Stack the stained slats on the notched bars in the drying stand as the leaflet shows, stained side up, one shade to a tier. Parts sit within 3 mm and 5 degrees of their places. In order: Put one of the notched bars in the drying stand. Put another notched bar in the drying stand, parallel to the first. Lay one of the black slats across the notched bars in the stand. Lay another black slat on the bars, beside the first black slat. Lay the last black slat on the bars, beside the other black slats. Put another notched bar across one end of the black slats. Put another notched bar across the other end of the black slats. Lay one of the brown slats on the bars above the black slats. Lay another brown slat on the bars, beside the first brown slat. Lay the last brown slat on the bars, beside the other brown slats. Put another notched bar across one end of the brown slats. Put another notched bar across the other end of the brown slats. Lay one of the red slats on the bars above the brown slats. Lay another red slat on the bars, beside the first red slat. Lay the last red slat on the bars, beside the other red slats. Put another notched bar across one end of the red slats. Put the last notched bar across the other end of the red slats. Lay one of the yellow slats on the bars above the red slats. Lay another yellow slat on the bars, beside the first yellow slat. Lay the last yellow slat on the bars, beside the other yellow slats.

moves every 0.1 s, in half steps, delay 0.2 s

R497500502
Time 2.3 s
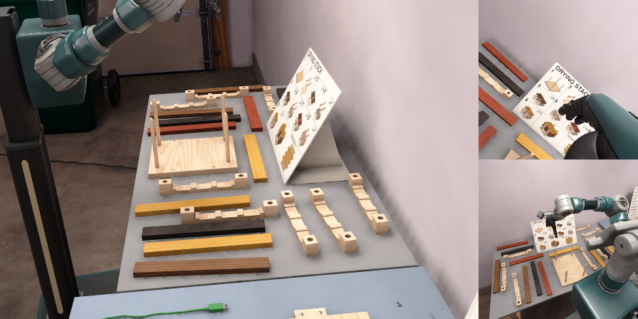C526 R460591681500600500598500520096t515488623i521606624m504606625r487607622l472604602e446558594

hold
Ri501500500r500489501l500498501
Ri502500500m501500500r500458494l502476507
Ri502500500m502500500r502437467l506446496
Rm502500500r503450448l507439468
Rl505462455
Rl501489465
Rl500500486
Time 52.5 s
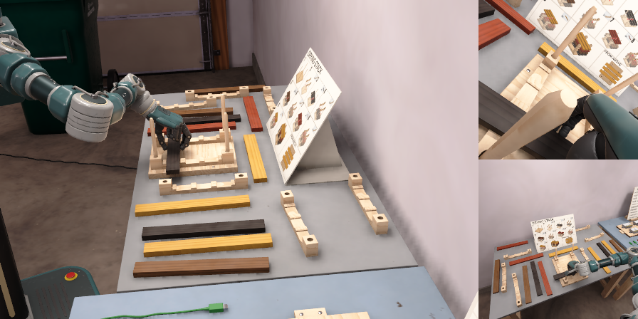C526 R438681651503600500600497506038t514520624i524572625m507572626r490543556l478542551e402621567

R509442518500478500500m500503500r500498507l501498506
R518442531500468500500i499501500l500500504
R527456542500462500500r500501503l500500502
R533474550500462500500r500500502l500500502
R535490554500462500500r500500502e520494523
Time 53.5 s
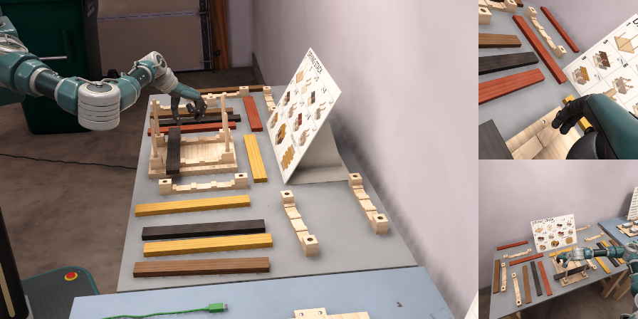C526 R450667669502600501584498554048t515515624i523578625m507578626r490541565l478540558e408617573

R516510554500464500500
R512510554500462500500
R506510556502462499500
R500512558502462499500
R495512558500462500500
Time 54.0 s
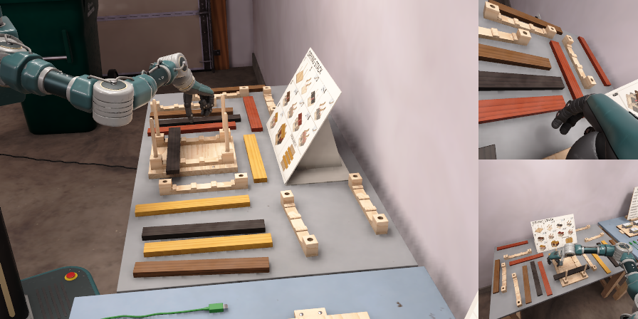C526 R456670683500600501560499580047t515516624i523578625m507578626r490540566l479539560e413619584

R491510559500462500500
R485510560500462500500e516504554
R480512561500464500500e514508558
R479510564501464497500
R478512565502462499500
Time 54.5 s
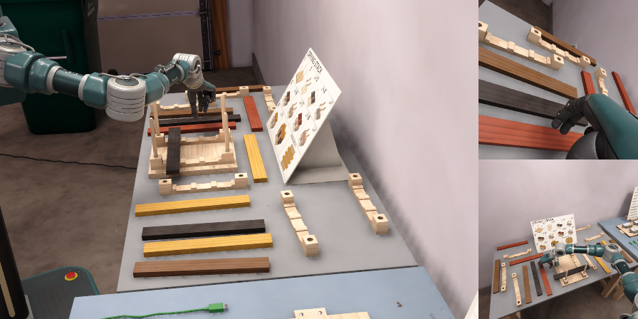C526 R455674699499600501528499596047t515516624i523578625m507578626r490540566l479539560e418621598

R477512563500464500500
R476514559500470500500
R482516545500482500500
R488516529
R493510512499498498500
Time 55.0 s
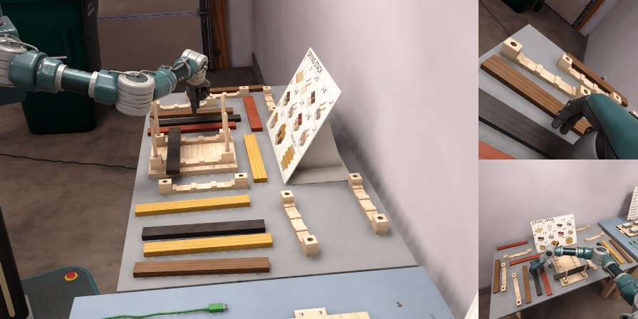C526 R449677716499600501495498600047t515516624i523578625m507578626r490540566l479539560e420625616

hold
hold
hold
R504512502
R508524505
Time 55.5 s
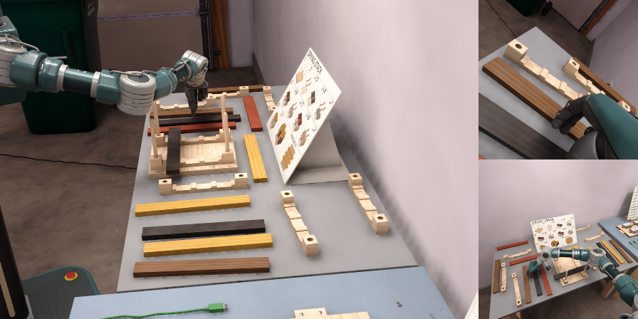C526 R448680719499600501492499600047t515516624i523578625m507578626r490540566l479539560e420627620

R505532504
R501532502
R500528500
R498522501e497504502
R496512501
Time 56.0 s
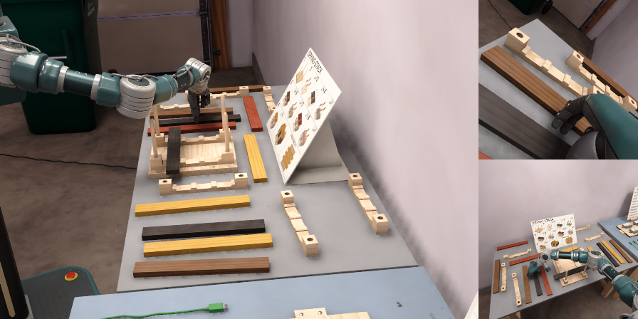C526 R450687720499600501492499600047t515516624i523578625m507578626r490540566l479539560e419630622

hold
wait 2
Rt500505500i500494500m500494500
Rt500511500i500489500m500489500
Rt501508499i500496499m500495498r500500499l500500499
Rt500499500i500499500m500498499r500501500l501500500
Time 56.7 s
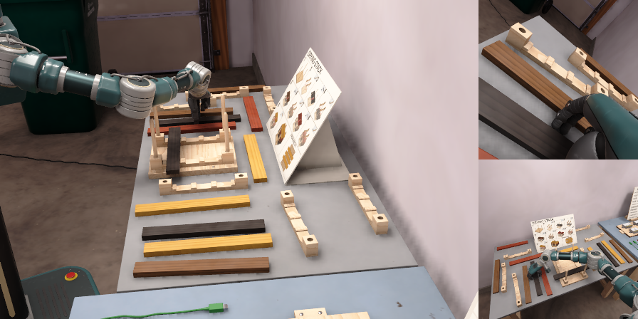C526 R450689720499600501492499600045t515517624i523577625m507577626r490540566l479539560e419630622

Rt501511498i499494499m499493498r500500499l500500499
Rt502525493i499486497m499486496r500500497l501501498
Rt503536487i498481495m499482494
Rr500500497l501501497
R498486501500502500500t503535487i498481494m499482493r500500497
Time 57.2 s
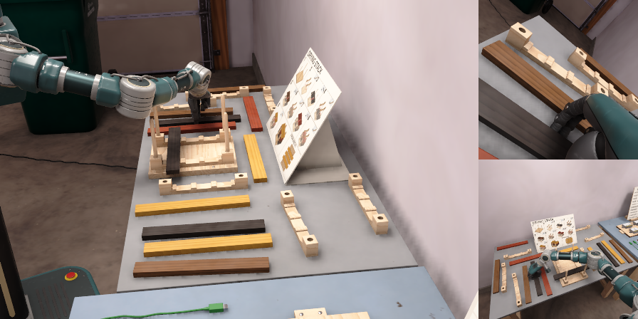C526 R450689720499600501492499600033t515522624i523570625m506570625r490540565l479539558e419630622

R497460499502504499500l500500498
R497430499502512499500t503534488i498482495r500500497l500500498
R496404498500524500500t503532489i499483495m500484494l500500498
R495394496500534500500t503530490i499484496m500485495r500501497l500501498
R491394494500538500500t502528491i499485496m500486495l500501498e511438473
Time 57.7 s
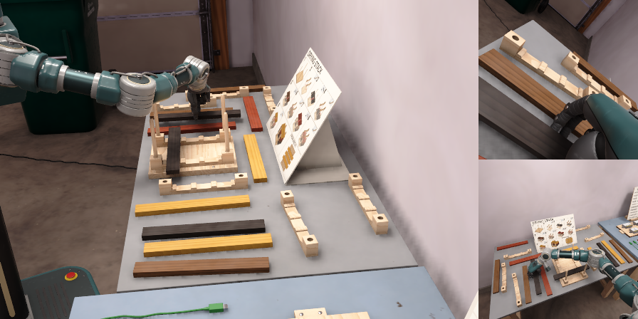C526 R450681720500600502496498600032t515523624i523570625m505570625r490540560l479540555e420627620

R491400489500538500500t502526492i498486497m500487496r500501498l500501498
R490404485500538500500t502525493i498487497r500501498
R485414477499540503500t502524493m499488496l500501499
R480422465499540503500t502522494i499488497m499488496r499501499
R474442453500538500500m499489496r499502499
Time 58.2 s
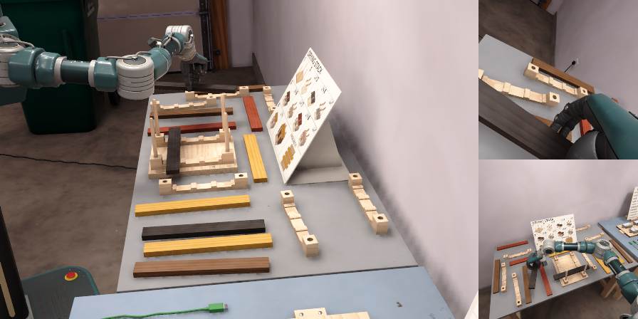C526 R449654717500600502530498595033t515523624i524570626m507570625r490541557l478541552e422612612

R467472438500538500500
R464504430498538501500t502524493m500488496
R467526431498538501500t502526492i498487496
R472538432498538501500t502527492i498486496m500487495e483510444
R480544429498538501500t502528491m499486495e481510445
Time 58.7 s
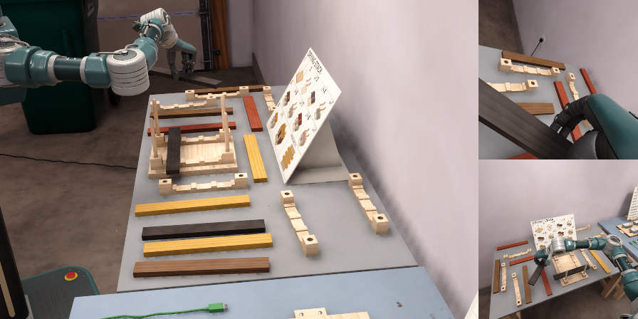C526 R442643702501600502562498578033t515523624i524570626m506570625r490543556l478542551e420606599

R489544428498538501500t503529491i499485496e479514447
R498546425498540501500e478518452
R508544425500540500500e477512453
R517546424500538500500
R526546423498538501500
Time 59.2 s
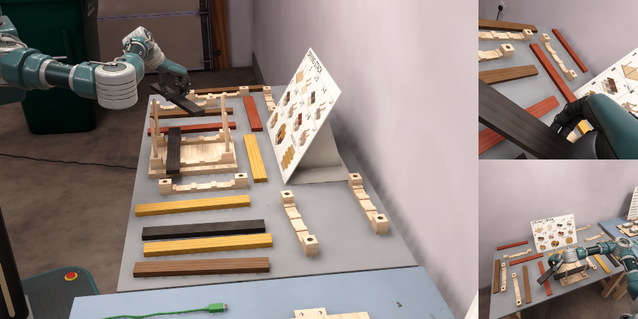C526 R439654683501600502586499551032t515523624i524570625m506570625r490543556l478542551e415609585

R535546422498538501500t503527491i498486496
R541546423497536499500
R538544427497530499500
R528538444500520500500
R516530463500510500500
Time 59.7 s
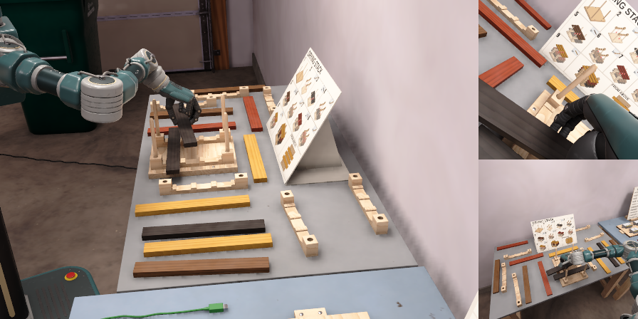C526 R447667662501600501599499517032t515523624i524570625m506570625r490543556l478542551e408613574

R508520483t503528491i498485496
R501508494
hold
R498498501499500498500
hold
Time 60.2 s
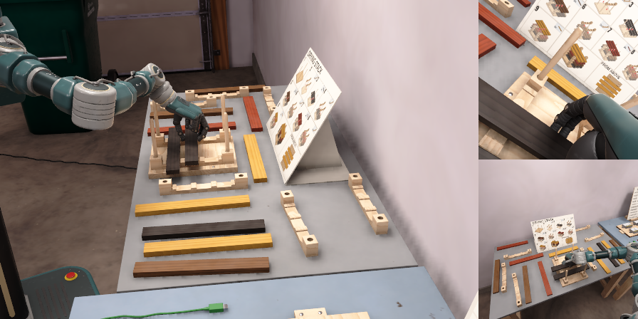C526 R452675652500600501600500508032t515523624i523570625m506570625r490543556l478542551e405615569

R497498502
R497502502
R497508502498500497500
R497516502497500495500
R497520502e503502505
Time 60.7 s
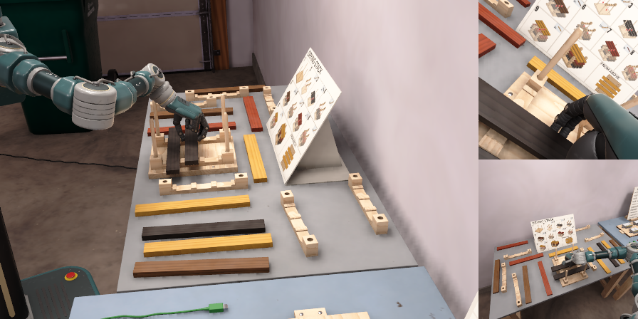C526 R452675652501600501600499508032t515523624i523570625m506570625r490543556l478542551e405615570

R498520501
R498516501
R497512499
R497508499
R496506501
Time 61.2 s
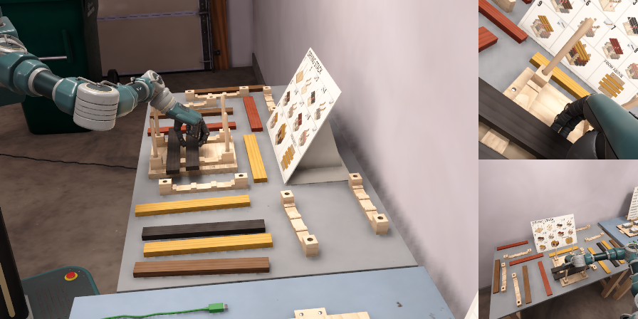C526 R452680653503600500600497508032t515523624i523570625m506570625r490543556l478542551e406616571

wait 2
Rt502521494i499488497m500490497
R498498501t500507499i500496499m500496499
Rt500499500i500501500m500501500
R498496501t500499500i500501500m500501500
R497494502t500499500i500502500m500502500
R497490499t500498500i500502500m500502500
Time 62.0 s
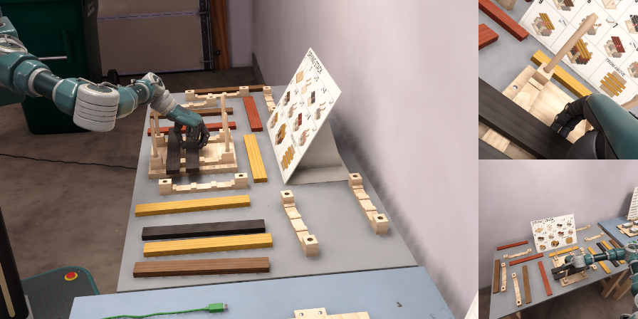C526 R452681653503600499600497508036t515521624i523571625m506571626r490543556l478542551e406616571

R498472494499504498500t500497500i500503500m500503500
R501452483499508498500
R508446457500520500500t500499500r500498504l501498502
R511452429500532500500r500499504l500499503
R512468416500538500500t500501500r500498507l501498505
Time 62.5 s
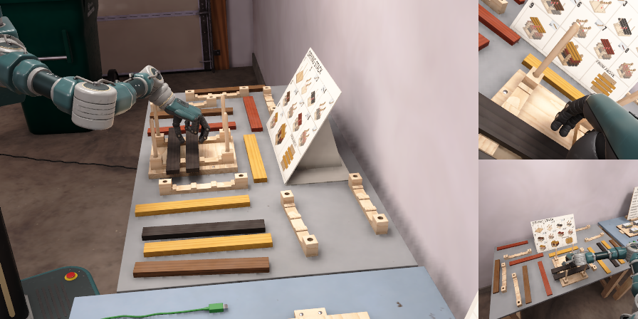C526 R453674650504600499600496503042t514518624i523575626m506575626r490543556l478542551e405615569

R513482415500538500500r500500504l500499504
R513492417500538500500r500500503
R511498419500540500500r500500502l500500502
R511502421500540500500r500500502
R512504423500538500500r500500502l501500502e480488480
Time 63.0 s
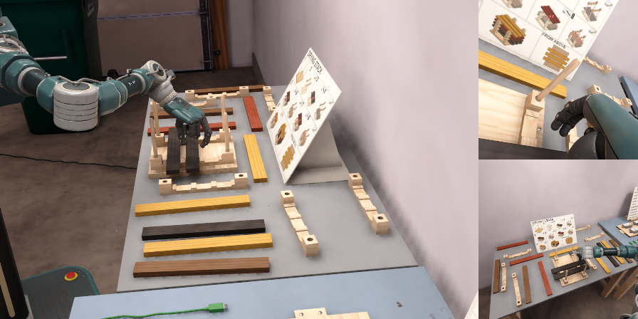C526 R457668627503600499595497468042t515518624i523575626m506575626r490541563l478540557e397611560

R510506424500538500500e482488483
R510506424500538500500r500499501
R509508427500538500500r500499501
R511508426500538500500
R511510426500538500500l500499501
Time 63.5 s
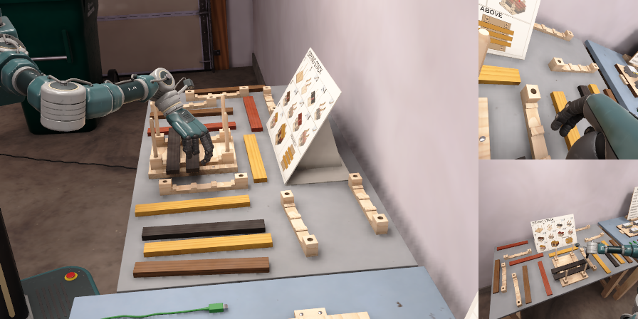C526 R460670606502600499577498437042t515518624i523575626m506575626r490541565l479540559e392608555

R510510424499538498500
R510510424499538498500
R510510424500538500500
R511510421500540500500
R511510419500540500500
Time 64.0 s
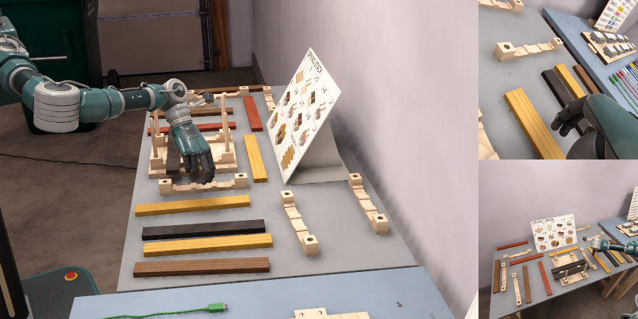C526 R464673585502600499550498413042t515518624i523575626m506575626r490540566l479539560e389608553

R512510416502538499500
R512510413500536500500
R512510413500534500500
R511512421500530500500
R505512442499518498500
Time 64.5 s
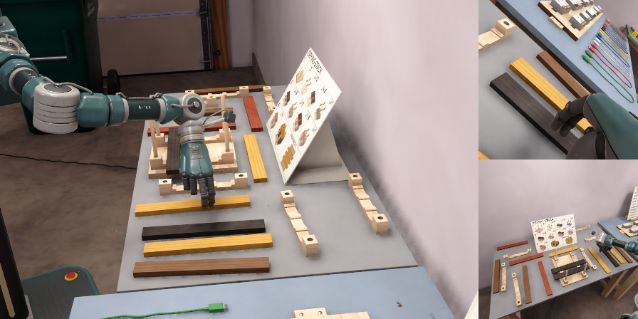C526 R468677562500600500516500401042t515518624i523575626m506575626r490540566l479539560e389609553

R503512465
R499506484
hold
hold
R491512501
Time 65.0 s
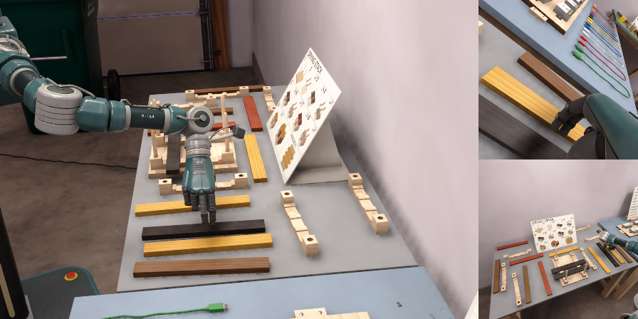C526 R470680551501600500505500400042t515518624i523575626m506575626r490540566l479539560e390610553

R486526500
R486532500
R491530501
R496526501
R498520501
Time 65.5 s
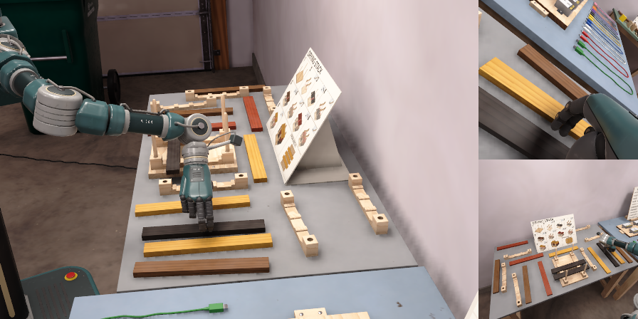C526 R468686551501600500505500400042t515518624i523575626m506575626r490540566l479539560e389610553

R497512502
hold
hold
R497498499
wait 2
Rm500501499
Rt500505501i500495500m500494500
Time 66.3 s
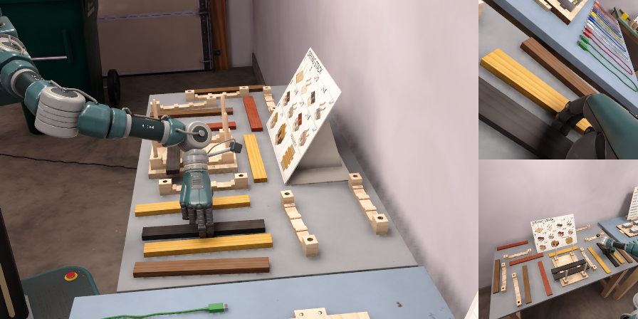C526 R468690551501600500505500400041t515518624i523575626m506575626r490540566l479539560e390611554

Rt500505500m500495500
Rt500505500i500495500
Rt501507499i500497499m500497499
Rt502521495i499491498m500491497r500500498l501501498
Rt503533489i498484496m499485494r500500497
R496484505t504536486i498482495m499483493l501500497
R493462507t504536486i498480494m499481493r500500497l501500497
R481442522r500500497
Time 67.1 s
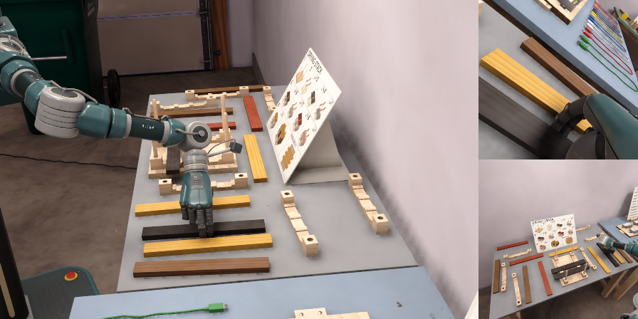C526 R468690551501600500505500400032t515524624i523571625m506571625r490540564l479539558e390611554

R465434545t503534487r500500497l500500498
R450440566500498500500t503532489i498482495m500483494r500500497l500500498
R441454577501494502500t503529491i499484496m500485495l500500498
R438470581501486502500t502526492i499485496m500486495r500501497l500501498
R438480584501474502500t502523493i499487497m499487496l500501498
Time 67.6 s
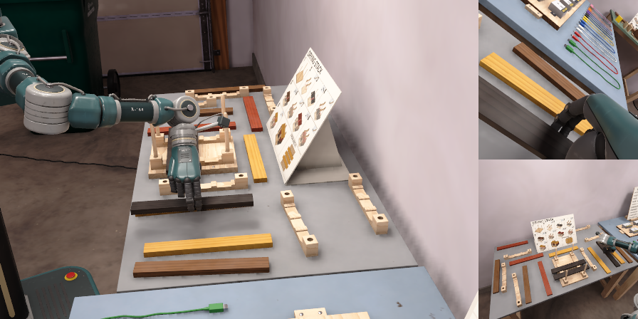C526 R460675561501600499506499400032t515524624i523571625m506571625r490540560l479539554e385607550

R441486582501466502500t502522494i499488497m499488496
R446490578501462502500t502520494i499489497m499489496r500501499l500501499
R452492577501462502500t502521494l500501499
R461492578503462501500t502523494i498488497m499488496r500501499
R470492579502462499500t503528491i498486496m499486495r499501499
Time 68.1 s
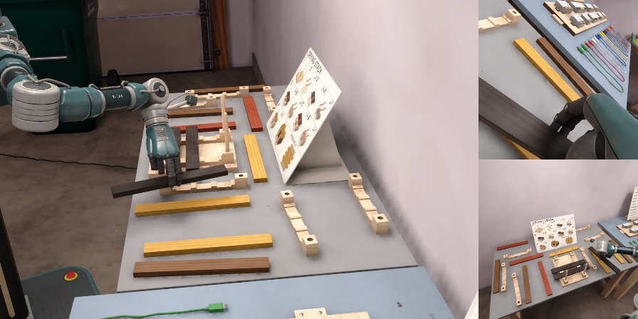C526 R444671583501600500533499406033t515523624i524570625m506571625r490541557l478541552e380605547

R479492578500462500500t503531490i498484496m499484495r499501499
R488490577501464502500t503532489m500485494r500501499
R497490576500464500500m500485494
R505492578500462500500
R513492575500462500500t503530490i498485496m499486495e535504525
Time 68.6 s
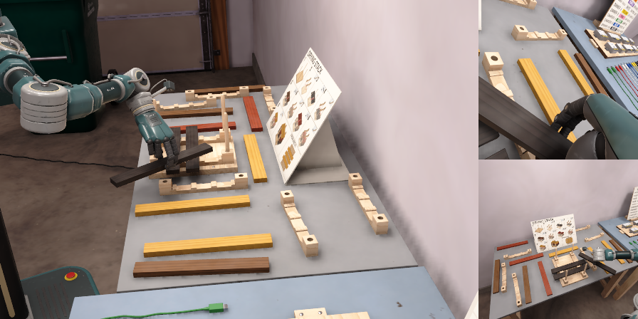C526 R439669603501600501564500423032t515523624i524570625m506570625r490542556l478541551e384607549

R521490572502464499500t503529491i498486496e534500526
R529490570502464499500t502527491i499487496m499487495e532504527
R534494566500462500500t502526492i499487497e530508528
R538492566500462500500i499488497m500488496e528506525
R541494566502464499500e530508531
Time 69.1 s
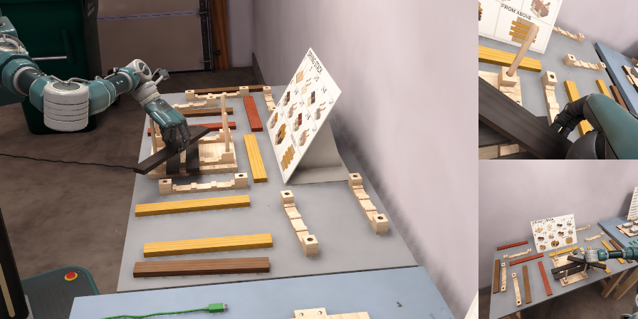C526 R445667623501600501586500450032t515523624i524570625m506570625r490543556l478541551e393609556

R544494567502464499500e529506529
R545498569502462499500t502525493e530506535
R546502570499462498500e531506537
R547512568499466498500t502524493
R543524562502468499500m499488496
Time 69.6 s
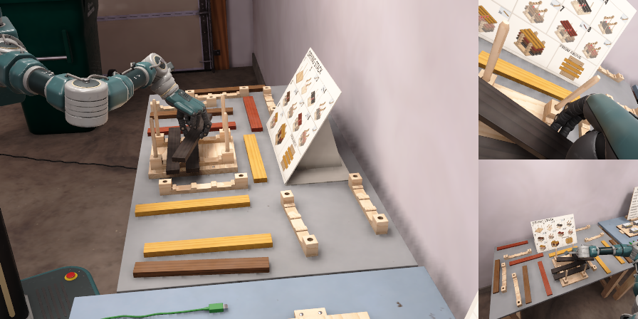C526 R457666641500600501598500483033t515523624i524570625m507570625r490543556l478541551e402611565

R531534547502474499500
R514534525501482497500t502526493
R502526506501488497500
R497512499
R497502499500500500500
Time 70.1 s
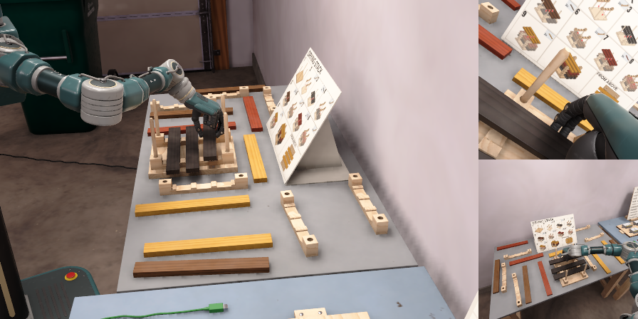C526 R466674654501600501600499507033t515523624i524570625m506570625r490543556l478541551e408614574

hold
hold
R497504502499500498500
R497512502496500498500
R495520503t502525493
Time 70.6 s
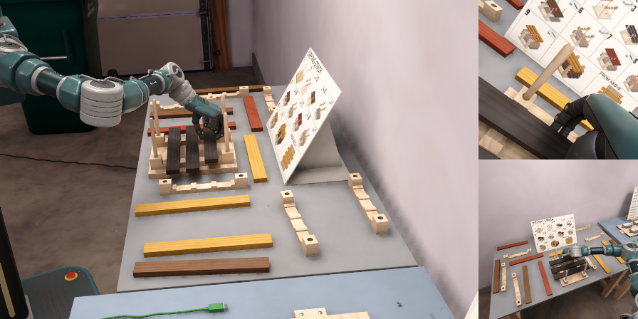C526 R466675653501600501600499508033t515523625i524570625m506570625r490543556l478541551e408615574

R497524502
R498520501
R497516499
R497510499
R498506501
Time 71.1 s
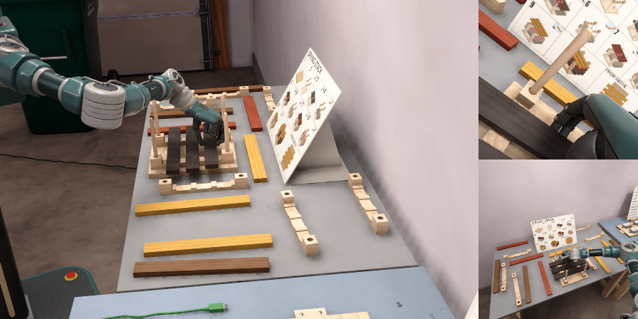C526 R466680654502600499600499508033t515523625i524570625m506570625r490543556l478541551e409617575

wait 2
Rt502519495i499491498m500491497
Rt500507499i500497499m500497499
Rt500499500i500501500m500501500
R497496502t500499500i500501500m500501500
R497494502t500498500i500502500m500502500
R497490502t500498500i500502500m500502500
R495470503t500496500i500503500m500503500
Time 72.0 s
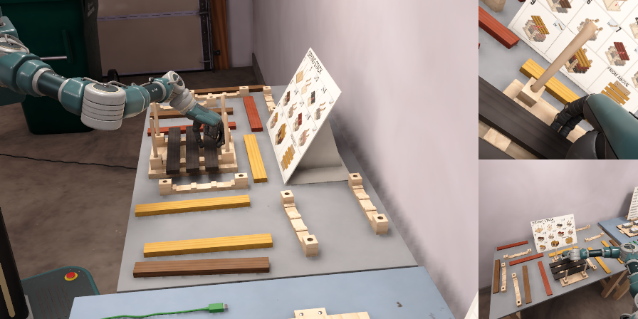C526 R466682654502600499600499508036t515521625i524572625m506572626r490543556l478541551e409618575

R491450508500496500500r500500501l500500501
R475438528500482500500t500499500i500501500r500500503l500500503e502472496
R461438550500470500500r500499503l500499503e506472501
R451456563498464501500r500498506l501498505e509486511
R445478569498462501500r500499504l500499503
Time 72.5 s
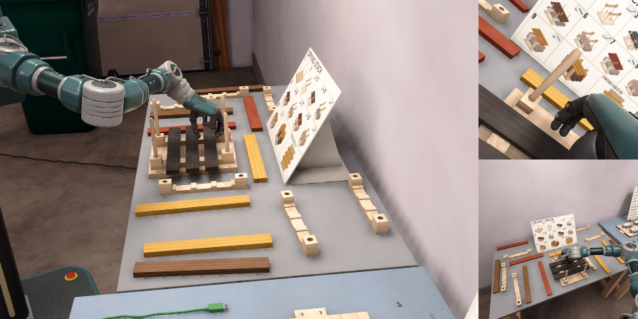C526 R464672657502600499599498514043t514517625i524575625m506575626r490543557l478541552e409614575

R443492571501462502500t500501500r500500504l500500503
R445500569501462502500r500500502l500500502
R448506567501464502500r500500502
R450508566501464502500r500500502l501500501
R456510567500462500500l501500501e516506535
